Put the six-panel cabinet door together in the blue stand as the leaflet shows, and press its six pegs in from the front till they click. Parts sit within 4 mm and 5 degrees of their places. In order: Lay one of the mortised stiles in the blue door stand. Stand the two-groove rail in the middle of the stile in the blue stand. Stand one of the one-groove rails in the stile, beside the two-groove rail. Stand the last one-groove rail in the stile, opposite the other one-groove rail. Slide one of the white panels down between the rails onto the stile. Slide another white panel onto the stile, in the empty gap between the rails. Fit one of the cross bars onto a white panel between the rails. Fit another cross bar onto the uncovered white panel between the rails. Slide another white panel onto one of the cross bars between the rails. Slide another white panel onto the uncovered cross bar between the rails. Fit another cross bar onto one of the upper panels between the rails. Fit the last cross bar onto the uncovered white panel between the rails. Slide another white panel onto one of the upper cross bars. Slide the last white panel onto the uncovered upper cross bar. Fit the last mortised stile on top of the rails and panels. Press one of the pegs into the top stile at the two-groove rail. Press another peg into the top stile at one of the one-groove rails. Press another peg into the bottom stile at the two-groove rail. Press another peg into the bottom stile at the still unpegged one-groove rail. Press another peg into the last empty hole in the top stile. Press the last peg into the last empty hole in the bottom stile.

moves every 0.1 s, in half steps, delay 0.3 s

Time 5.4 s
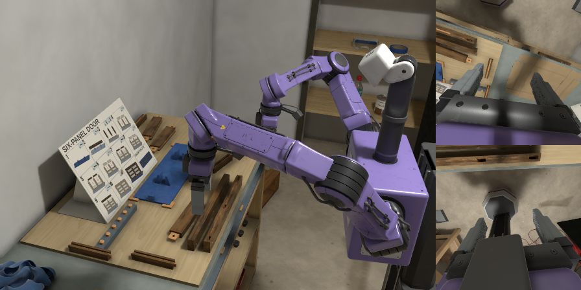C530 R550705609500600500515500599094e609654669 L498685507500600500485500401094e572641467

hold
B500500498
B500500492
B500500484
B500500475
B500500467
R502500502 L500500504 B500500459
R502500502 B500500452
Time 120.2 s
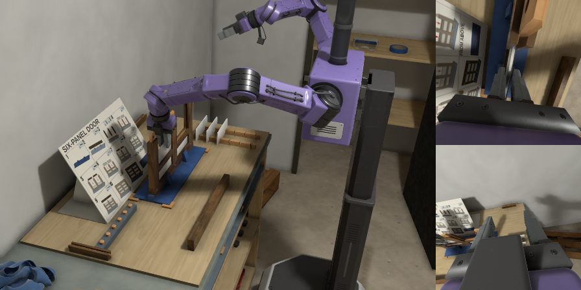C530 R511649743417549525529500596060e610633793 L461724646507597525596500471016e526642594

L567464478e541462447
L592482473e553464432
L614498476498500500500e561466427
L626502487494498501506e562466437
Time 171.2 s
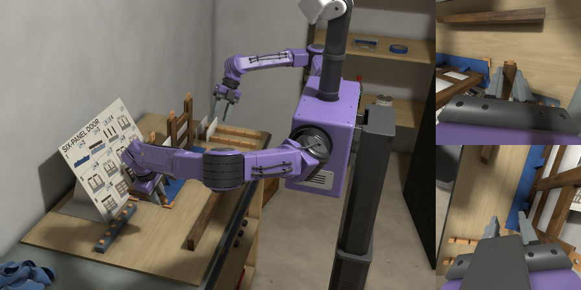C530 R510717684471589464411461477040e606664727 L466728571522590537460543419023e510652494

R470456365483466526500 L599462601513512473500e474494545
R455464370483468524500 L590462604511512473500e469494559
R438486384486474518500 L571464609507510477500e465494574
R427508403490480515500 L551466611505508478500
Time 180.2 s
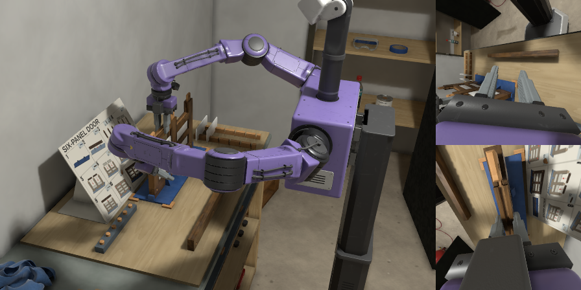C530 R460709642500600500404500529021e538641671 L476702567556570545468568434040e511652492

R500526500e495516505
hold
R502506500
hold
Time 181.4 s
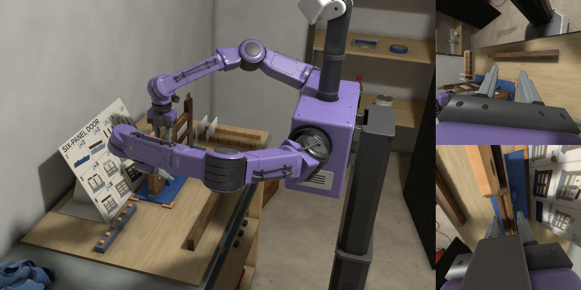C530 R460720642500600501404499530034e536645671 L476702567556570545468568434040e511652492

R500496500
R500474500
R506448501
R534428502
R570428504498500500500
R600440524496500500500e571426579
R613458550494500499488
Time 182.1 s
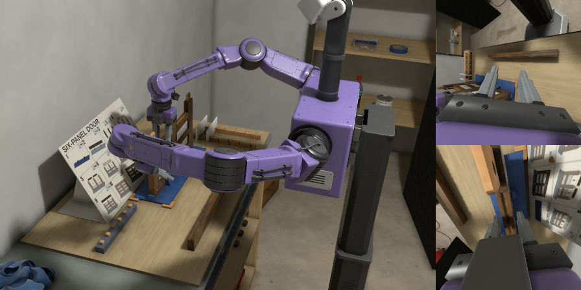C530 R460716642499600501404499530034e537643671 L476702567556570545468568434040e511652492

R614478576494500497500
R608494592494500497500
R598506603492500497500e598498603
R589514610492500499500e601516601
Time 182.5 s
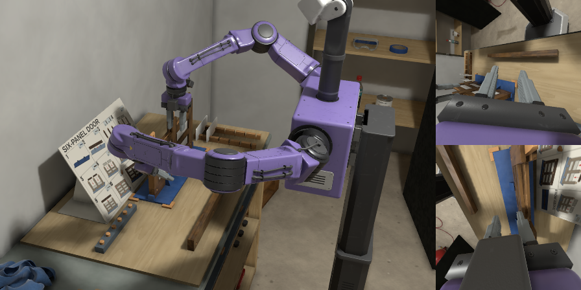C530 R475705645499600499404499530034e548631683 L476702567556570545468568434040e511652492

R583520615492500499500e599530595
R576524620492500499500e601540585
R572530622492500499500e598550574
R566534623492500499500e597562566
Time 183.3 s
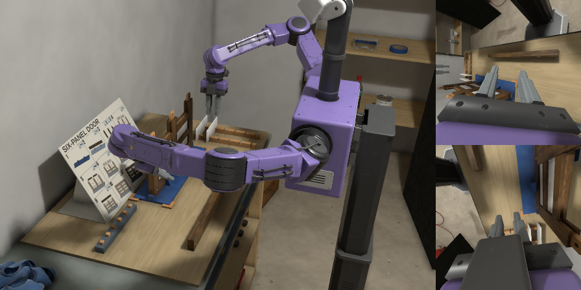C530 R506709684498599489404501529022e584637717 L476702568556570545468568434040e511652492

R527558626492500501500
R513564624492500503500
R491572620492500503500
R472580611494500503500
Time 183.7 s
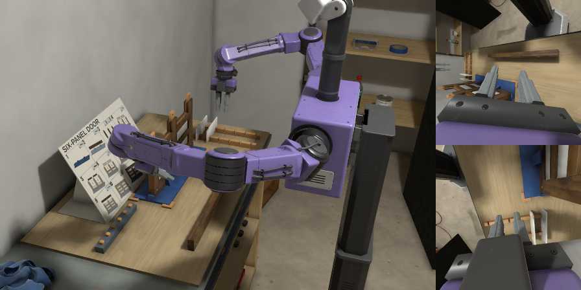C530 R514717707496598483404502529022e598649724 L476702568556570545468568434040e511652492

R448582592496500503500
R433582572496500503500
R442574545
R463562524
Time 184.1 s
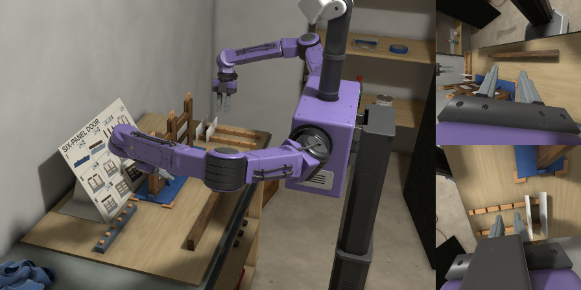C530 R514730729495597477404502529022e595654725 L476702568556570545468568434040e511652492

R485536508
R496516503
hold
hold
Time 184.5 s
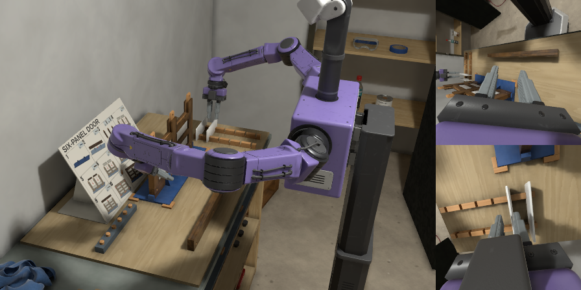C530 R504743738495596474404502529022e579659722 L476702568556570545468568434040e511652492

hold
R500520500
R500536500
R502544500502500500500e494526501
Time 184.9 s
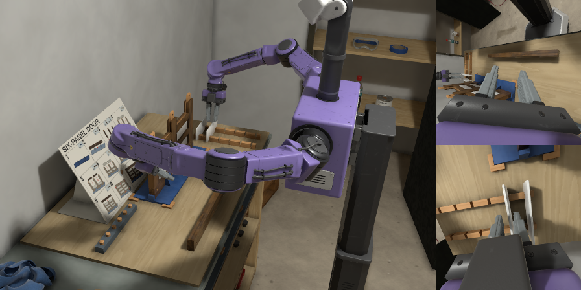C530 R503745739494597475404501529022e577660722 L476702567556570545468568434040e511652492

R500536502e496520500
R502522502
R500510500
hold
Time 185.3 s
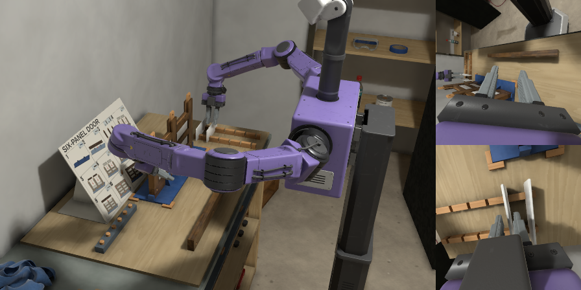C530 R503750739494597475404501529022e576662721 L476702567556570545468568434040e511652492

R500500498500500500478
hold
hold
hold
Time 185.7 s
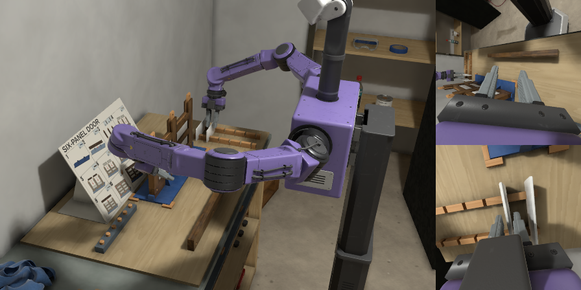C530 R503753739494597476404501529022e576664721 L476702567556570545468568434040e511652492

R500496500
R500478500
R500458500
R500446500
R502448500
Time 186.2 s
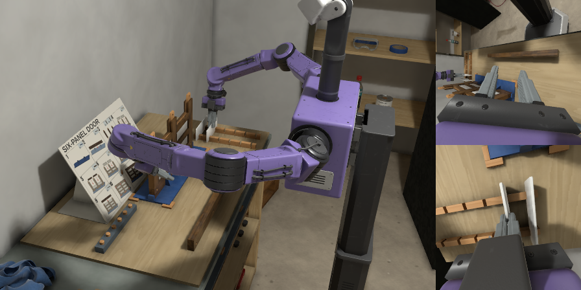C530 R503753739494597476404501529005e576663721 L476702567556570545468568434040e511652492

R500466500
hold
R500498500
hold
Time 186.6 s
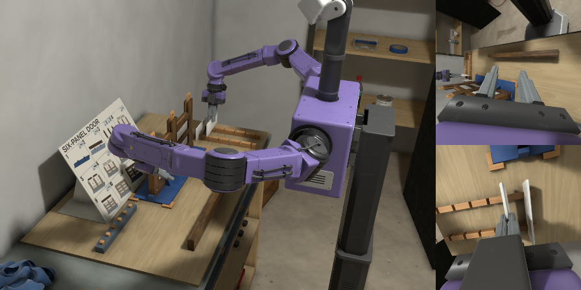C530 R503745739493597476404501529005e578660722 L476702567556570545468568434040e511652492

hold
hold
hold
hold
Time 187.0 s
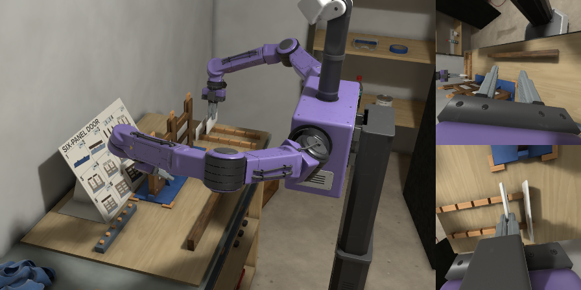C530 R503743739494597475404501529005e579659722 L476702568556570545468568434040e511652492

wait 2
R511474489
R519446476
R520418450500502502500
R515408423500502502500
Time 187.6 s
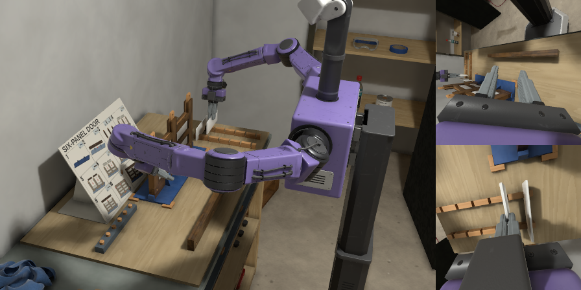C530 R503743739494597475404501529005e579659722 L476702568556570545468568434040e511652492

R500406403500500502500e546468502
R485408393500500502500e525468497
R469414389500500502500e501464490
R461418387500502502500
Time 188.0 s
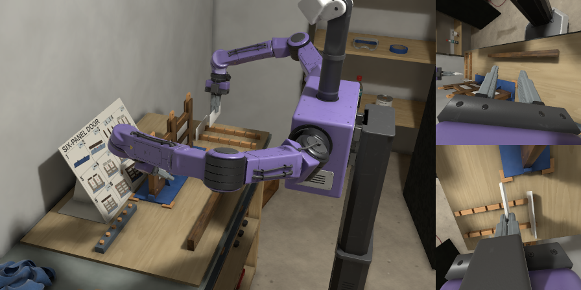C530 R507729729492597476405499530005e588653724 L476702568556570545468568434040e511652492

R457422386500500502500
R455422386
R453424386500500502500
R451428385e450452462
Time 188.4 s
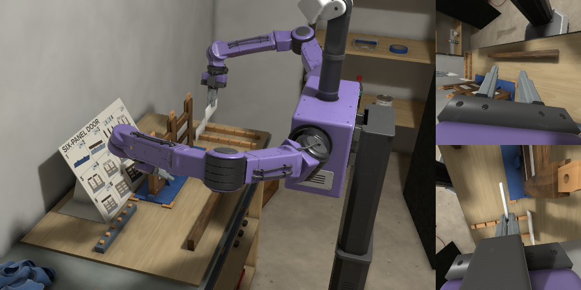C530 R501713710490597477405498531005e590647722 L476702568556570545468568434040e511652492

R451430385498500502500
R451434385
R449436385
R448438383
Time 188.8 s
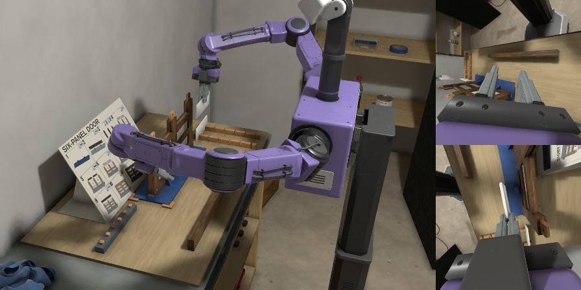C530 R493700689489597477405497531005e582637716 L476702567556570545468568434040e511652492

R444440382500500500500
R440444384e429474423
R433450387500498498500e422486416
R427460390e418500411
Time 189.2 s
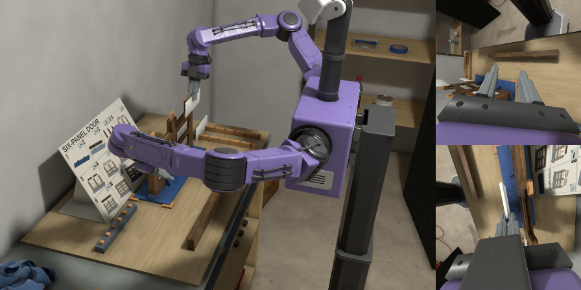C530 R484688668489597476405497531005e571628705 L476702568556570545468568434040e511652492

R416486409
R413514433500500500500
R430536463
R457544487
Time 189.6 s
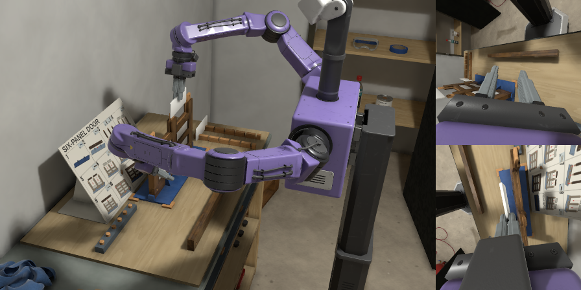C530 R471679647491597477405499530005e557625690 L476702567556570545468568434040e511652492

R482534500
R497516506
hold
hold
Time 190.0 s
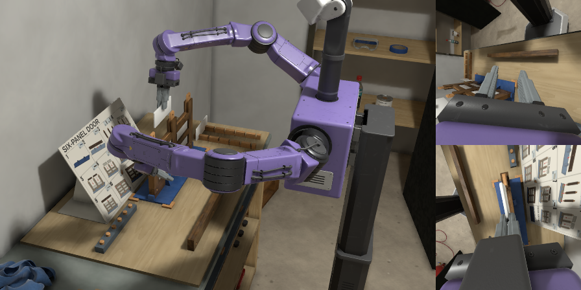C530 R460685640492597477404499530005e545631677 L476702567556570545468568434040e511652492

hold
hold
hold
R500500504
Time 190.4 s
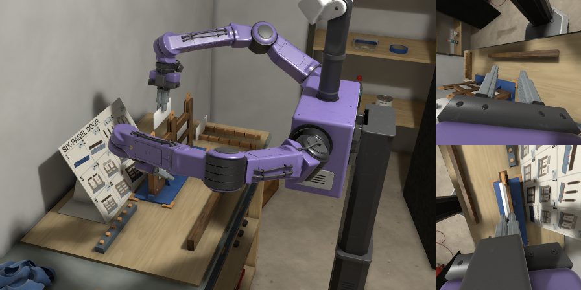C530 R460686640491597477405498530005e545632678 L476702567556570545468568434040e511652492

hold
hold
hold
R500512500498500500500
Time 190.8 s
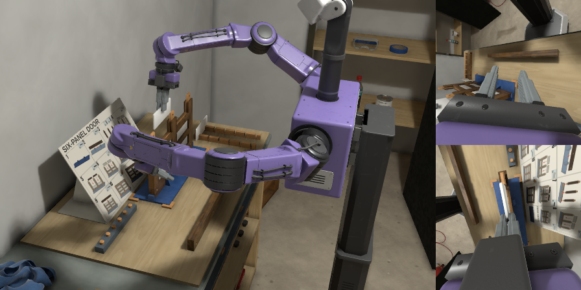C530 R460686640491597477405498530005e545632678 L476702568556570545468568434040e511652492

R500522500
R500536502
R500540502
R500536502
R502526500
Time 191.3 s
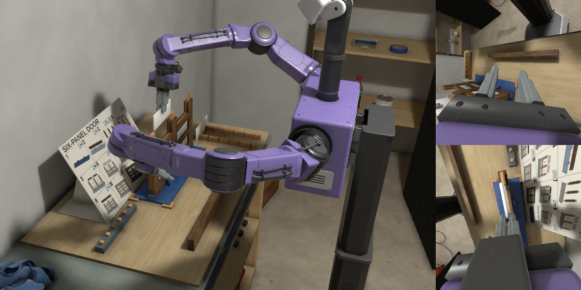C530 R460688640491597476405499530005e544633678 L476702567556570545468568434040e511652492

R500518500
R502520500
R500532500
R500544500
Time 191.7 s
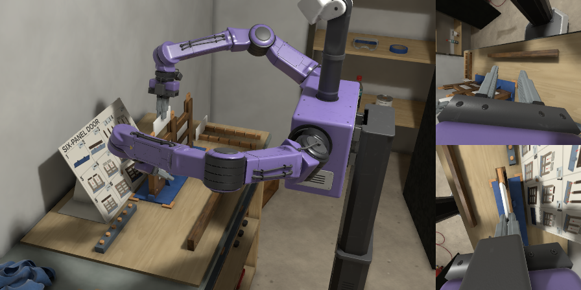C530 R459695640491597476405499530005e544634679 L476702567556570545468568434040e511652492

R500546500
R500540500
R502530500
R502526500
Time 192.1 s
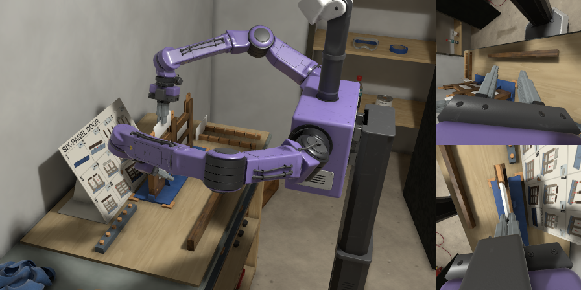C530 R459700640491597476405499530005e543636680 L476702567556570545468568434040e511652492

hold
R500508500
hold
R500502500
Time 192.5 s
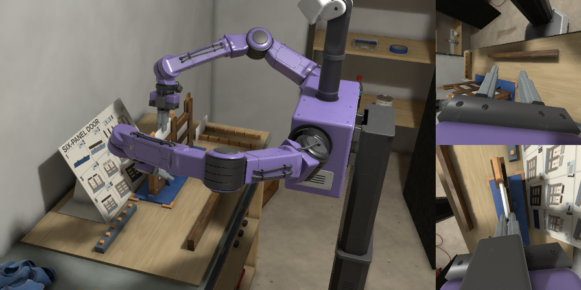C530 R460707640491597476405499530005e542638680 L476702567556570545468568434040e511652492

hold
R500502500498500500511
hold
hold
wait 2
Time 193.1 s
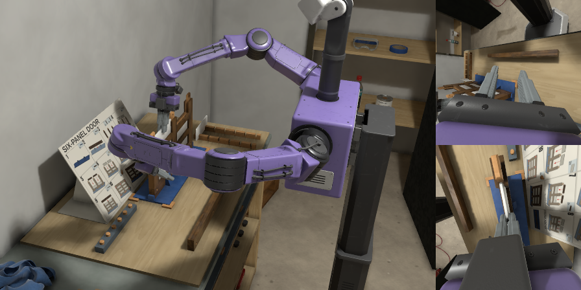C530 R460708640491597476405499530015e542638680 L476702567556570545468568434040e511652492

hold
R500494500
R500474500
R504450502
R527430509502500500500e526464515
R554426521502500498500e546454536
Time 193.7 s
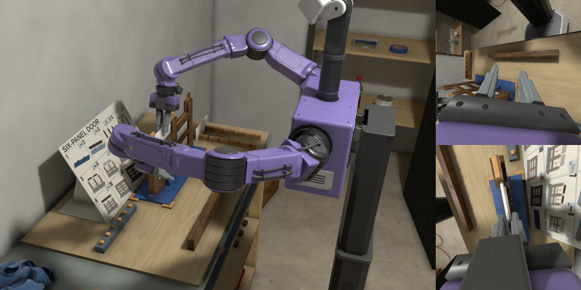C530 R460707640491597475405499530016e542638681 L476702567556570545468568434040e511652492

R581448548504500498500e567452561
R596474574504500497506e580460574
R595502598506500497500e585476581
R587516609507498495500
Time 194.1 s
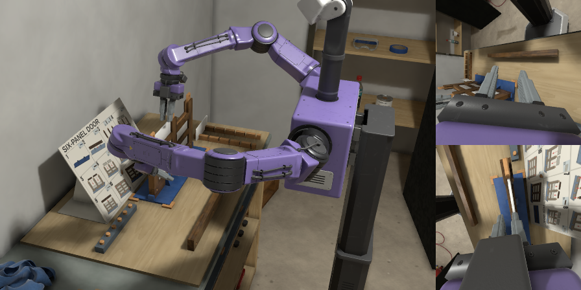C530 R465696643491597476405499530016e547633683 L476702567556570545468568434040e511652492

R576528618509498495500
R568532621509498495500
R562536622509500495500
R555538626509500493500e556528553
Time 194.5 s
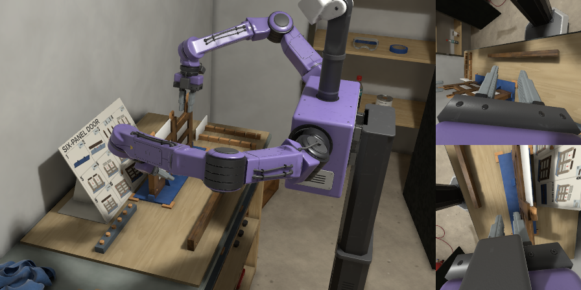C530 R481695660492598480404498529022e561627697 L476702568556570545468568434040e511652492

R549542629511500493500
R543546630511500495500
R537550629511500495500
R531552629511500495500
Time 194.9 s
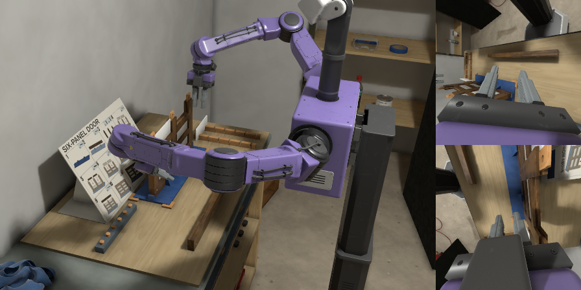C530 R492701682495599485404499529022e574630708 L476702567556570545468568434040e511652492

R523556630511500495500e515540526
R517558629509500495500e505542523
R509564628509500495500e492544517
R499570623508500497500
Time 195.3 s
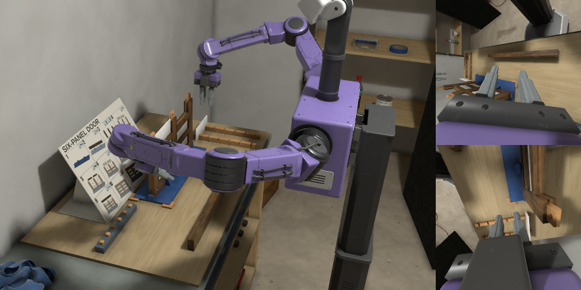C530 R498710705497600491404500529022e581636715 L476702568556570545468568434040e511652492

R488578615508500497500
R479584606508500497500
R471594587508500499500
R466600566
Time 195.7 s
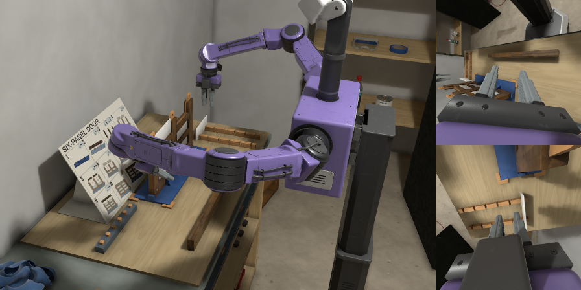C530 R499722728500600495404501529022e580644718 L476702568556570545468568434040e511652492

R473590541504500500500
R483570520
R493540507
hold
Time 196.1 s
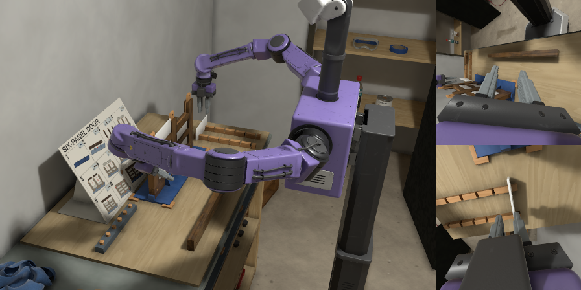C530 R494739743501600498404502529022e568653716 L476702568556570545468568434040e511652492

R500502500
hold
hold
hold
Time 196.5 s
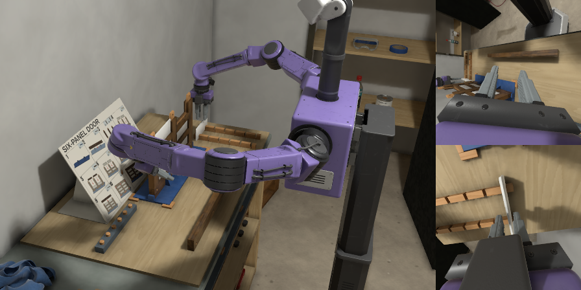C530 R492746745501600499404502529022e563659715 L476702567556570545468568434040e511652492

hold
R500500498
hold
R500500498
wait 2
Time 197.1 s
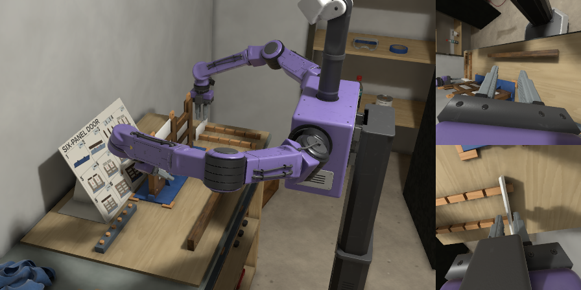C530 R492746744501600499404501529022e563659715 L476702567556570545468568434040e511652492

R502518500502500500500
R502536500
R502544498
R500536500
R500522500
hold
